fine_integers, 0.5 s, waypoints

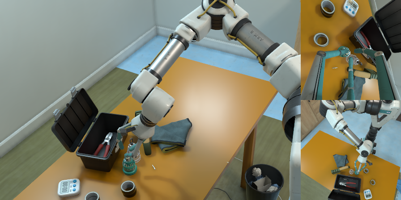R 617 -114 112, 50 -4 -86, 35 -90 25, 23, tips 0 -17 200, 15 9 200, -16 9 200. Camera 132 695 1058, 33 -72 -62, -93 -35 -9
61719,-11382,11192,28257,6227,7443,2307,0,-1704,19975,1546,937,19956,-1636,902,19952

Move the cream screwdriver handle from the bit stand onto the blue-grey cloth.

61793,-11648,8986,28248,6230,7453,1884,0,-1669,19928,1375,738,19914,-1356,827,19912
